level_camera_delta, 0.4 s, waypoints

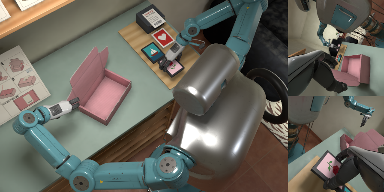R 168 1267 775, 0 100 1, -79 0 -62, 79, tips 15 1 125, 21 95 126, 4 96 126. L -284 1128 476, 0 88 47, -89 22 -41, 64, tips 15 -7 124, 21 -86 126, 4 -86 125. Base. Camera 2191, 2 90 43, 100 -3 0

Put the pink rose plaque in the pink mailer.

R457479501499493500485t501524500i499482501m500492500 L500500500500500500501t500500500i500500500m500500500 B500500500
